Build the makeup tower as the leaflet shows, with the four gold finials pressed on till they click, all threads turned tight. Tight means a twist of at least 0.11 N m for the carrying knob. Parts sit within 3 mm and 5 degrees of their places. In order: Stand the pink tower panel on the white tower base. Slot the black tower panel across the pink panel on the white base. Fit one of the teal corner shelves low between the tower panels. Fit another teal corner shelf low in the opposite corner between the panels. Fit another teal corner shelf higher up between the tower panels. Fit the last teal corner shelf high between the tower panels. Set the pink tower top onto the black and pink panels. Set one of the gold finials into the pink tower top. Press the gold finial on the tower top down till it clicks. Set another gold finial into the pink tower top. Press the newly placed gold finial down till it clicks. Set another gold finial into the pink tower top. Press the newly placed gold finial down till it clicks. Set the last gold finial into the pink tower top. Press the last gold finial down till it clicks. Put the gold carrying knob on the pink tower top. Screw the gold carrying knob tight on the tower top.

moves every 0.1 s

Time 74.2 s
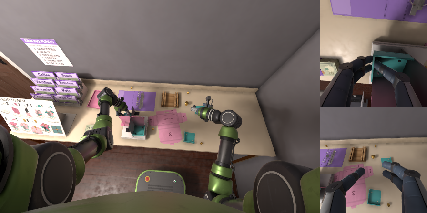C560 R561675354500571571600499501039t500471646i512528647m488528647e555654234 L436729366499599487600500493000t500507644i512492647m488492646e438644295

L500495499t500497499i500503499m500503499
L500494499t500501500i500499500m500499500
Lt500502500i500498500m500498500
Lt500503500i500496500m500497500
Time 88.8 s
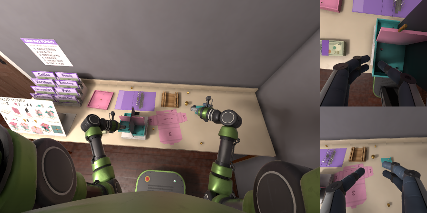C560 R561675354500571570600499501039t500471646i512528647m488528647e556654234 L434713338502595530600500494019t500519645i512482647m488482647e452654244

hold
hold
L499486494t500501500
L497472488i500499500m500499500
L491461481501500500500
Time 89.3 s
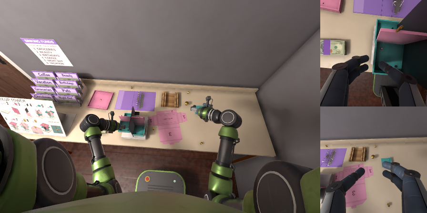C560 R561675354500571570600499501039t500471646i512528647m488528647e556654234 L434710336502595530600500494022t500520645i512481647m488481647e453654243

L487458481503500500500t500504500i500496500m500496500
L497462502507502500500i500497500m500497500
L512467529511503500500t500504500i500496500m500496500
L526472551515504500500t500504500i500496500m500496500
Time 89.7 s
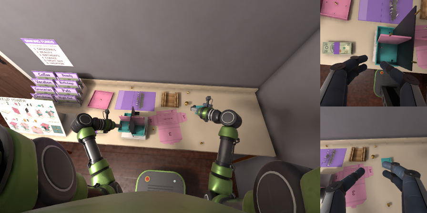C560 R561675355500571571600499501039t500471646i512528647m488528647e555654235 L433697336502593536600500493029t500524645i512478647m488478647e454654242

L533474559517504499500t500504500i500496500m500496500
L539473558518504499500t500504500i500496500m500496500
L543470552519505498500i500497500m500497500
L547466538519504497500
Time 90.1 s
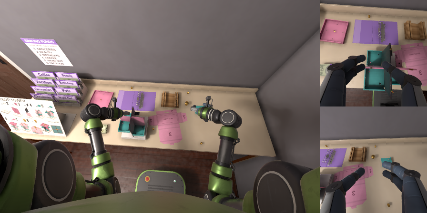C560 R561675354500571570600499501039t500471646i512528647m488528647e556654234 L445688355505585553599502488038t500528645i512473647m488473647e450655246

L548464523519504497500
L544467509516503497500
L535473502512503497500
L521483499
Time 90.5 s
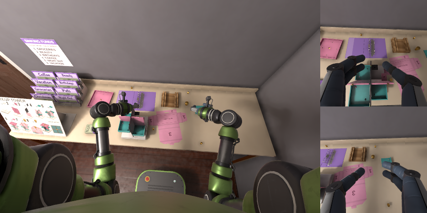C560 R561675354500571571600499501039t500471646i512528647m488528647e555654234 L459677362510573567599501485039t500529645i512473647m488472647e450654244

L510492499504501498500
hold
hold
hold
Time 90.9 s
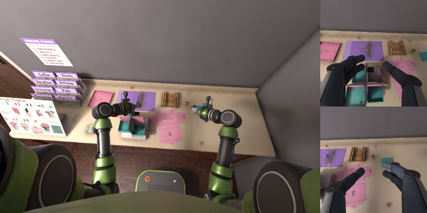C560 R561675354500571570600499501039t500471646i512528647m488528647e556654234 L462675362511571570599500484039t500529645i512472647m488472647e450654242

L500499498
B501502500
B504510500
B508521500
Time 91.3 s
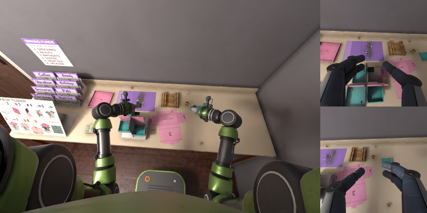C560 R561675355499571571600500501039t500471646i512528647m488528647e554654235 L461675362511571570599500484039t500529645i512472647m488472647e448654243

B513532500
B517541501
B521549501
B523555501
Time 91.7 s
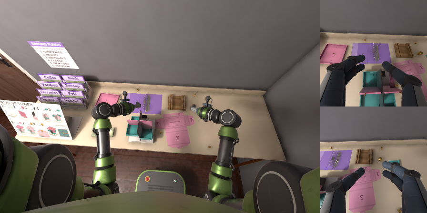C560 R560675355500571571600499501039t500471646i512528647m488528647e555654235 L461675362511571570599500484039t500529645i512472647m488472647e449654243

B525560500
B526562501
B526563501
B525561501
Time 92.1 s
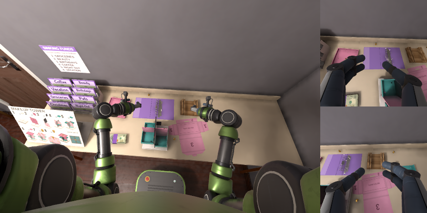C560 R561675354500571570600499501039t500471646i512528647m488528647e555654234 L462675362511571570599500484039t500529645i512472647m488472647e450654242

B524558500
B522552501
B519545501
B515537501
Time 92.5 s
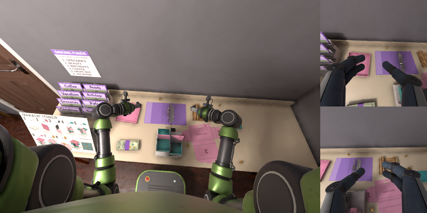C560 R562675354500571570600499501039t500471646i512528647m488528647e557654233 L463676361512571570599499484039t500529645i512472647m488472647e451654241

B511527500
B506516500
hold
hold
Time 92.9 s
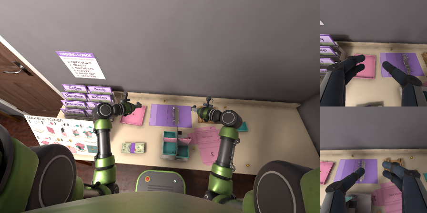C560 R562675354500571570600499501039t500471646i512528647m488528647e557654233 L463675361512571570599500484039t500529645i512472647m488472647e451654241

hold
hold
hold
hold
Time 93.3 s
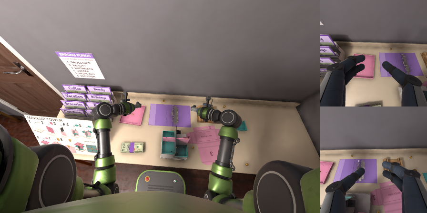C560 R561675355500571571600500501039t500471646i512528647m488528647e555654235 L461675362511571570599500484039t500529645i512472647m488472647e449654243

hold
hold
hold
hold
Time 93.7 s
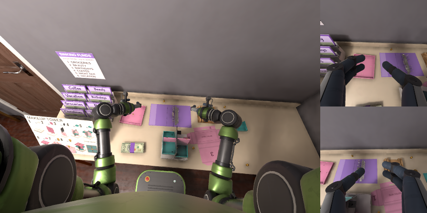C560 R561675354500571571600499501039t500471646i512528647m488528647e556654234 L462675362511571570599500484039t500529645i512472647m488472647e450654242

hold
hold
hold
R499500499 L499500499
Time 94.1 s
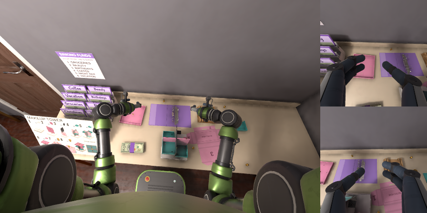C560 R561675354500571570600499501039t500471646i512528647m488528647e555654234 L462675362511571570599500484039t500529645i512472647m488472647e450654242

R500505499e500505500 L500505499e500505500
R500512498e500513500 L500512498e500513500
R500522498e500521500 L500522498e500521500
R500529499e500526499 L500529499e500526499
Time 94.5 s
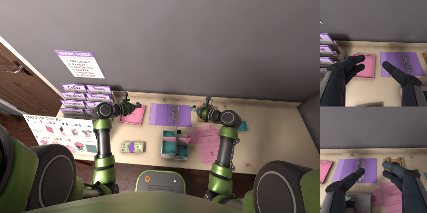C560 R561675354500571571600499501039t500471646i512528647m488528647e555654234 L462676362511571570599500484039t500529645i512472647m488472647e450654242

R500532499e500527499 L500532499e500527499
R500530499e500527499 L500530499e500527499
R500527499e500527500 L500527499e500527500
R500526499e500527500 L500526499e500527500
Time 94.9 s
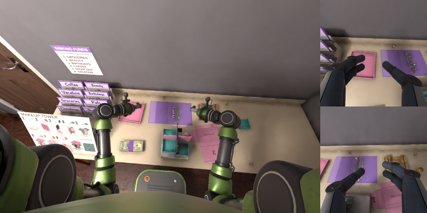C560 R561677354500571571600499501039t500471646i512528647m488528647e555654234 L462677362511571570599500484039t500529645i512472647m488472647e450654242

R500525499e500527500 L500525499e500527500
R500525499e500527500 L500525499e500527500
R500523499e500527501 L500523499e500527501
R500517499e500525502 L500518499e500525502
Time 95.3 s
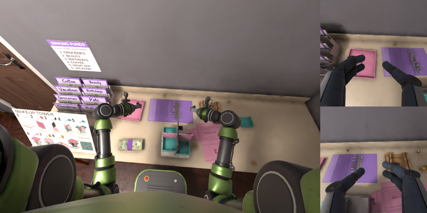C560 R561677354500571571600499501039t500471646i512528647m488528647e555654234 L462677362511571570599500484039t500529645i512472647m488472647e450654242

R500509499
R500503499
hold
hold
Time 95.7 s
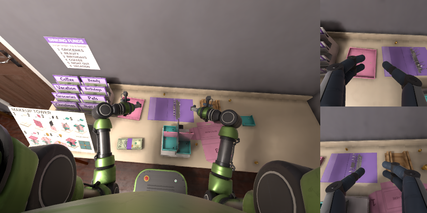C560 R561675354500571571600499501039t500471646i512528647m488528647e555654234 L462675362511571570599500484039t500529645i512472647m488472647e450654242

R515500497499507501500
R531500496497515501500t500501500i500499500m500499500
R551499494495524502500
R563499492493530502500
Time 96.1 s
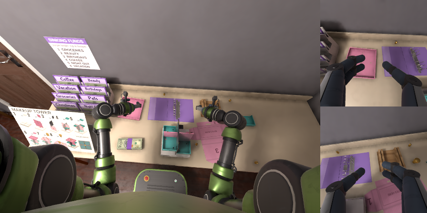C560 R572675353511574567599501484038t500472646i512527647m488527647e555654234 L462675362511571570599500484039t500529645i512472647m488472647e450654242

R572500491493534503500
R576500491492536503500t500501500i500499500m500499500
R577503491492537503500
R578507492492538503500
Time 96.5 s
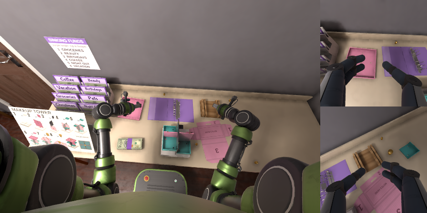C560 R597676350531580551584501446037t500473646i512526647m488526647e555655238 L462675362511571570599500484039t500529645i512472647m488472647e450654242

R576515492493538504500t500501500i500499500m500499500
R575522492494539505500
R572529492495538506500
R571534492496538506500
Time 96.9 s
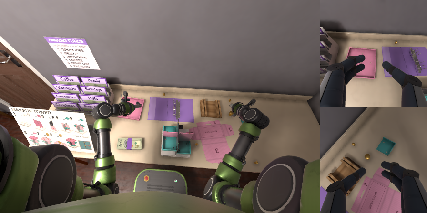C560 R622684347543586528554501416035t500473645i512526647m488526647e559655246 L462675362511571570599500484039t500529645i512472647m488472647e450654242

R570538492497537507500
R570539493497537507500
R567541493498536507500
R562542494498533506500
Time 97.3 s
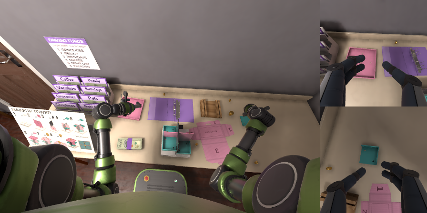C560 R645697344543590507515501401035t500473645i512526647m488526647e567654255 L462675362511571570599500484039t500529645i512472647m488472647e449654242

R544544495499524504500
R526542497499514502500
R510531498500506501500
hold
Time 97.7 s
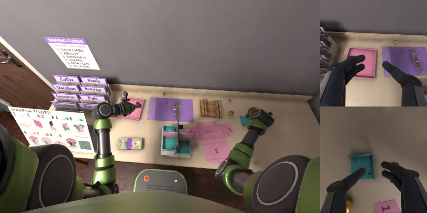C560 R654710343540591499498500400035t500473645i512526647m488526647e574652261 L462675362511571570599500484039t500529645i512472647m488472647e449654242

hold
hold
hold
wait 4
R498499499
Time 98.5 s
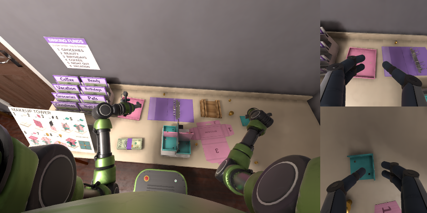C560 R654710343541591499498500400035t500473645i512526647m488526647e574652262 L462675362511571570599500484039t500529645i512472647m488472647e449654242

hold
hold
hold
hold
R505510499t500501500i500498500m500499500
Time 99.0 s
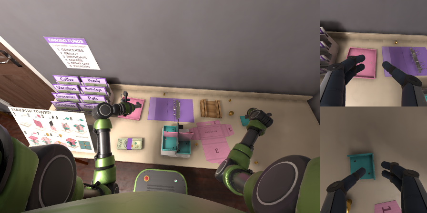C560 R654710343541591499498500400035t500473645i512526647m488526647e574652261 L462675362511571570599500484039t500529645i512472647m488472647e449654242

R510521499t500506499i500495499m500496499
R513527500t500505500i500494500m500495500
R513526500t500505500m500495500
R509517500t500501500i500499500m500499500
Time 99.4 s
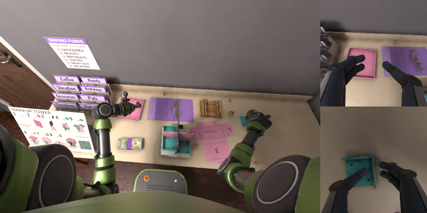C560 R657718343540591499498500400026t500478645i512520647m488521646e577651264 L462675362511571570599500484039t500529645i512472647m488472647e449654242

Rt500506498i500495498m500495498
Rt500501500i500499500m500498500
Rt500504499i500497499m500497500
R499499499t500506498i500494499m500495499
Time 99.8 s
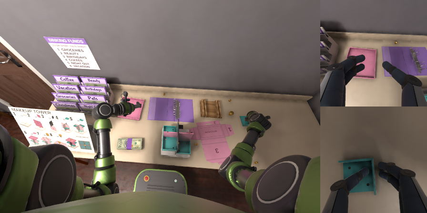C560 R659720343541591499498500400020t500481645i512518646m488518646e578650265 L462675362511571570599500484039t500529645i512472647m488472647e449654242

Rt500512495i500490497m500491497
Rt500512496i500490497m500490497
Ri500492498
Rt500505499m500495499 L499499499
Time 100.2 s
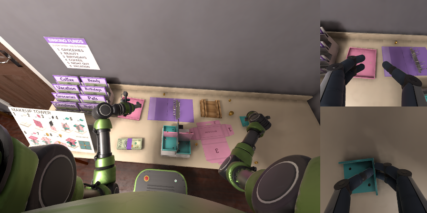C560 R659720343540591499498500400001t500492641i512510644m488510644e578650265 L462675362511571570599500484039t500529645i512472647m488472647e449654242

Rt500505499i500494499m500495499
Rt500506498i500494498m500494499
Ri500494498
Rt500507498i500493498m500493498
hold
Rt500508497
Ri500492497m500493497
R499492500m500492497
